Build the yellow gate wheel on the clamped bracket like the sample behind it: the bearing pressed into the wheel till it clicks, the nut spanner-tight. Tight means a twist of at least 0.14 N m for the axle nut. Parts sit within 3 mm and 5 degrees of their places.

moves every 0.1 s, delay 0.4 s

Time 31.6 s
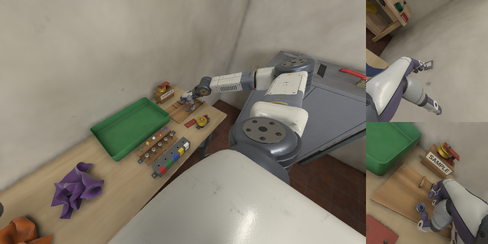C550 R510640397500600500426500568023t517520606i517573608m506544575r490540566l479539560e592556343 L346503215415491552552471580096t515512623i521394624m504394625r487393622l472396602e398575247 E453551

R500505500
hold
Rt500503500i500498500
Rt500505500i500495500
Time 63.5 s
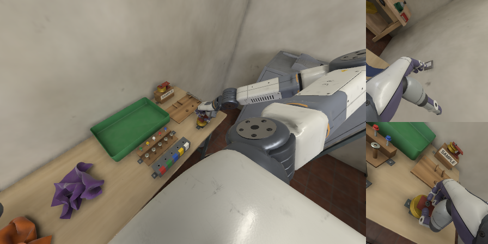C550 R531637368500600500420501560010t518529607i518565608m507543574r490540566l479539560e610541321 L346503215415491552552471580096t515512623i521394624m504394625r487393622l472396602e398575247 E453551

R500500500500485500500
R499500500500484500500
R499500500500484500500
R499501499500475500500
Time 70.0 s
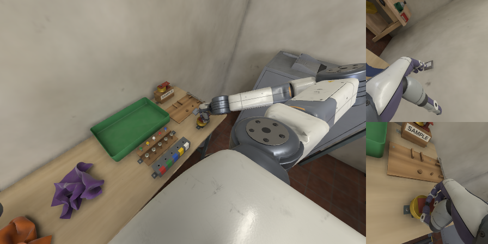C550 R532637368500600499483501599002t518534606i518558608m507545563r490542556l478542551e610551323 L346503215415491552552471580096t515512623i521394624m504394625r487393622l472396602e398575247 E453551

R499501499499565499500
R499501499499552499500e468502522
R499501499499528499500
R499500500499509500500t501502499i501496498
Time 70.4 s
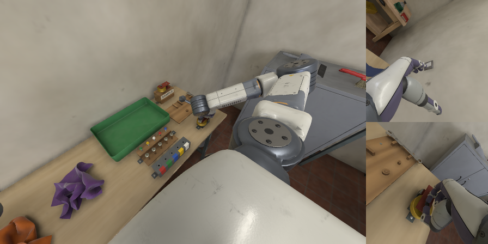C550 R532637367499600500566500575002t517534606i518558608m507545563r490542556l478542551e594556342 L346503215415491552552471580096t515512623i521394624m504394625r487393622l472396602e398575247 E453551

Rt500500501i500499500
Rt500498500i500502500
Rt500495501i499504500
Rt500495500i499505500
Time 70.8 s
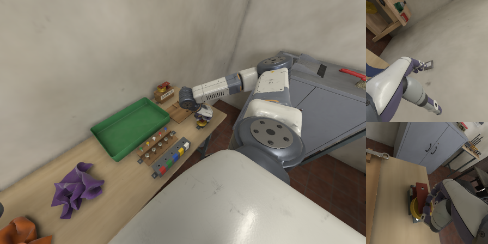C550 R532637367501600501596499527002t517534606i518558608m507545563r490542556l478542551e581558351 L346503215415491552552471580096t515512623i521394624m504394625r487393622l472396602e399576246 E453551

Rt500498500i499505500m500500501r500500501l500500501
Ri500503499m500499505r500500503l500499504
Rm500498507r500499504l501497504
R500501500500487500500m500499507r500498506l501499504
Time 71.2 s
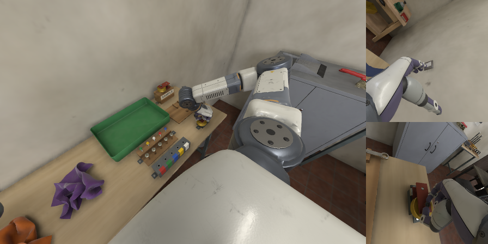C550 R531637367500600500596500527007t517530607i518561608m507545563r490542556l478542551e581558351 L346503215415491552552471580096t515512623i521394624m504394625r487393622l472396602e398576246 E453551

R501501501500463500500m500500506r500500504l500500502
R502500500500444500500r500500504l500500502
R502499500500436500500l500500502
R501499500500434500500r500500502
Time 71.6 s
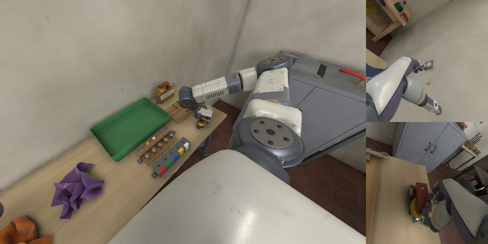C550 R531637367500600500596500528009t517529606i518565608m507543569r490541560l478540554e581558351 L346503215415491552552471580096t515512623i521394624m504394625r487393622l472396602e398576247 E453551

R501499501500435500500m499500501r500500502l501500502e551489449
R500499501501435501500
R500500501501436501500r500499501e536485450
R500499501500442501500l500499501
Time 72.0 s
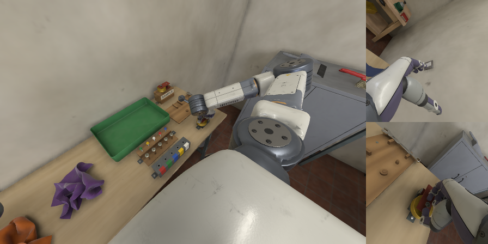C550 R532637367500600499552500585009t517529606i518565608m507543573r490541564l478540557e592556344 L346503215415491552552471580096t515512623i521394624m504394625r487393622l472396602e398576247 E453551

R500499502500454501500
R500499502500464501500
R500500501500469501500
R500500501500471501500
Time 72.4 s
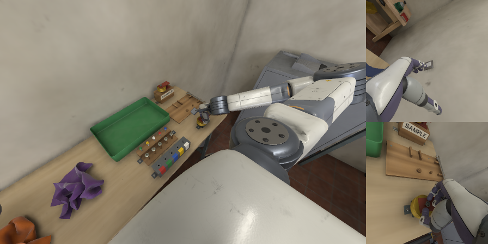C550 R532637367501600500467501594009t517529606i518565608m506543574r490540566l479540559e609551325 L346502215415491552552471580096t515512623i521394624m504394625r487393622l472396602e398575247 E453551

R499500501500478501500
R499500501500484501500e488481512
R499500500500487500500
R500500500501487500500
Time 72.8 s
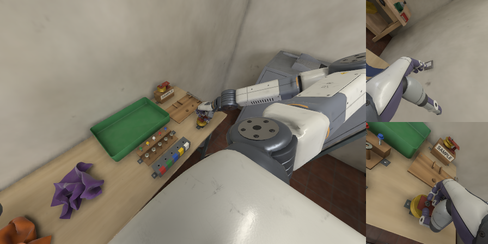C550 R532637367501600499426501567009t517529606i518565608m506543574r490540566l478539560e611542321 L346503215415491552552471580096t515512623i521394624m504394625r487393622l472396602e398575246 E453551

R500500501501487500500
R500500501500487500500
R499500500499487500500
R500500499500487500500
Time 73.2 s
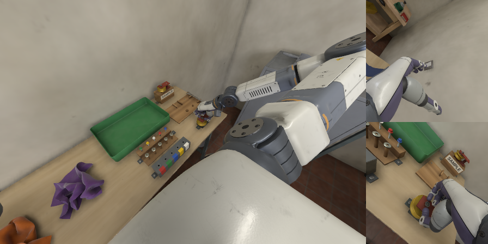C550 R531637368500600500412500548009t517529606i518565608m506543574r490540566l478539560e606534326 L346503215415491552552471580096t515512623i521394624m504394625r487393622l472396602e398575246 E453551

R500500499500487500500
R499500499500485500500
R499500500500472500500
R499501500500458500500
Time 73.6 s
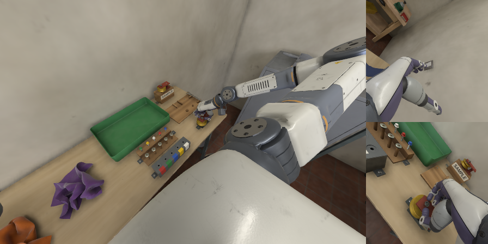C550 R531637368500600500405500532009t517529606i518565608m506543574r490540566l478539560e606537326 L346503215415491552552471580096t515512623i521394624m504394625r487393622l472396602e398575247 E453551

R498500500500448500500
R498501500500441500500
R498500499500436499500
R499500499500435499500
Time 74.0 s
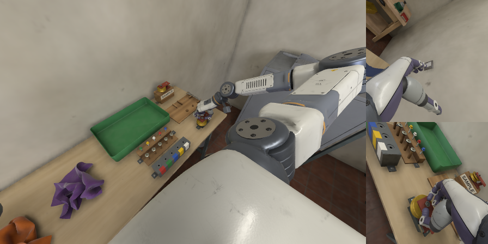C550 R531637368500600500400500502009t517529606i518565608m506543574r490540566l478539560e607543326 L346503215415491552552471580096t515512623i521394624m504394625r487393622l472396602e398575247 E453551

R500500499500435499500
R500501499500435499500
R500501498500434499500
R501501499500435499500e470511520
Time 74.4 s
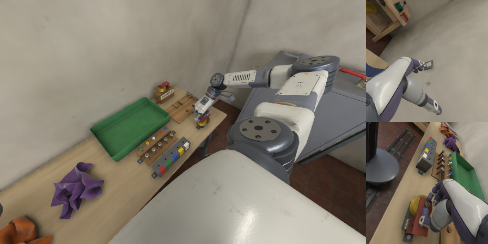C550 R530637367500600500430500429009t517529606i518565608m506543574r490540566l478539560e600552337 L346503215415491552552471580096t515512623i521394624m504394625r487393622l472396602e398575246 E453551

R501500499501435499500
R501500499501435499500
R501501499501448499500
R501501500501472499500
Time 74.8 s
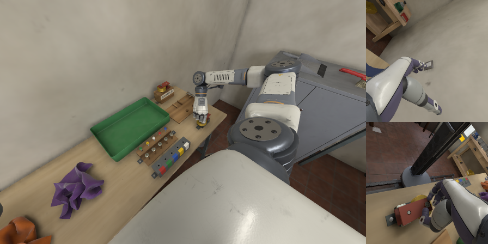C550 R530637367499600500511500401009t517529606i518565608m506543574r490540566l478539560e586559348 L346503215415491552552471580096t515512623i521394624m504394625r487393622l472396602e398575246 E453551

hold
hold
hold
Rt500505500i500495500
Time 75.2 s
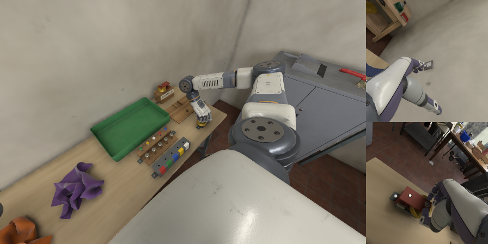C550 R531637367499600500578500437009t517529606i518565608m506543574r490540566l478539560e579562352 L346503215415491552552471580096t515512623i521394624m504394625r487393622l472396602e398575247 E453551

hold
Ri500495500
Rt501499500i501495500
R500500500t501497500i501495500
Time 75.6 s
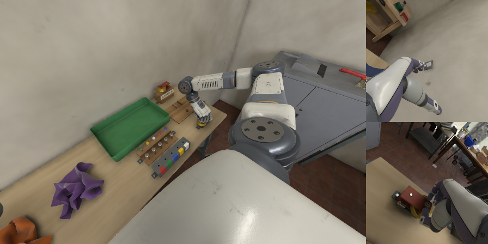C550 R531637367500600500579500439009t517530606i518565608m506543574r490540566l478539560e578562352 L346503215415491552552471580096t515512623i521394624m504394625r487393622l472396602e398575246 E453551

Rt500498499i500499499
Rt500502499i500498498m500500499r500500499l501500499
Rt500505498i500496497m501500497r500500497l501500497
Rt500506498i501495497
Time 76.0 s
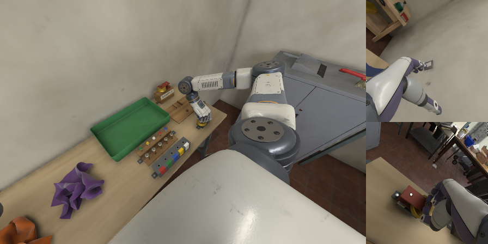C550 R531637367500600500579500439003t518533607i518559608m506543574r490540566l478539560e578562352 L346503215415491552552471580096t515512623i521394624m504394625r487393622l472396602e398575246 E453551

Rt500504498m500500497r500500497l501500497
R500500500500504500500t500505498i501493497m500500497r500500497l501501497
R500500501500524500500m500500497r500500497
R499500501500547500500m500500497r500500497l500500498
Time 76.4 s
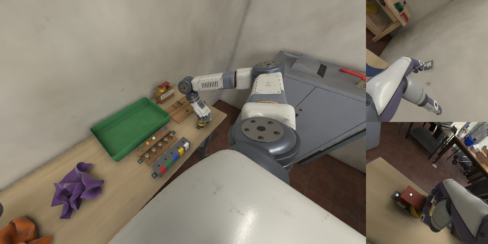C550 R531637367500600500579500439002t518534605i518558607m506543572r490540564l479539558e578562352 L346503215415491552552471580096t515512623i521394624m504394625r487393622l472396602e398575246 E453551

R499501501500562500500t501505498m500500497r500500497l500500498
R499501502500564500500
R500501502500565501500m500500497r500501498l500501498
R500501502500565501500
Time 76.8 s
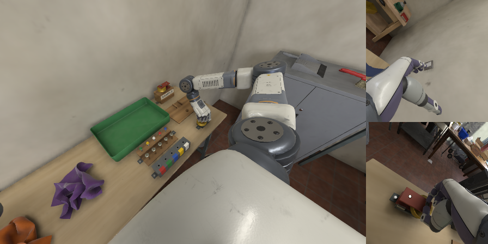C550 R531637367500600500565500424001t517534606i518558608m507543568r490540561l479540554e579562352 L346503215415491552552471580096t515512623i521394624m504394625r487393622l472396602e398575247 E453551

R501500502500566501500
R501500502500565500500m500501499r500501499l500501499e535481469 Le500501500
R502500502500564500500
R501501501500564501500
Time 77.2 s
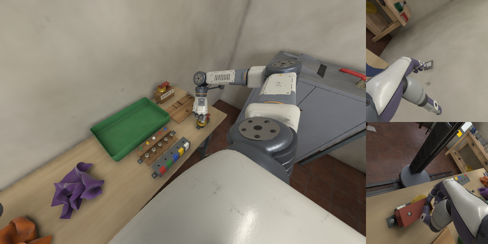C550 R530637367500600500483500401001t518534606i518558608m507543565r490540558l479540552e587559347 L346503215415491552552471580096t515512623i521394624m504394625r487393622l472396602e398575247 E453551

R502500501501558501500m500501499r499501499l500501500
R502500501501551501500
R502500500501544501500
R501500500500532501500
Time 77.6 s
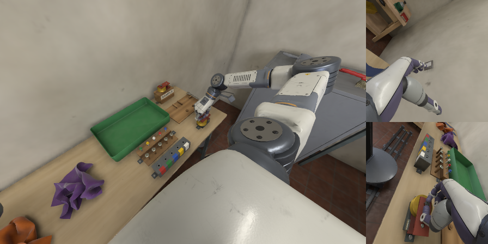C550 R530637368501600500412501452001t518535605i518558608m507544563r490541557l478541551e600552336 L346503215415491552552471580096t515512623i521394624m504394625r487393622l472396602e398575246 E453551

R501500500500519500500
R501500500500513500500
R501500500501512500500
R501500500501513500500
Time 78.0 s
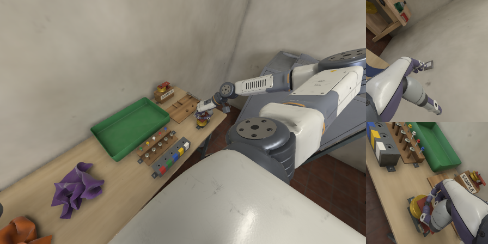C550 R531637368500600500402500517002t518535605i518558608m507545563r490542556l478542551e608543326 L346503215415491552552471580096t515512623i521394624m504394625r487393622l472396602e398575247 E453551

R501500500500512500500e492485505
R501500500500512500500e495489503
R500500499500512500500
R500500499500513500500
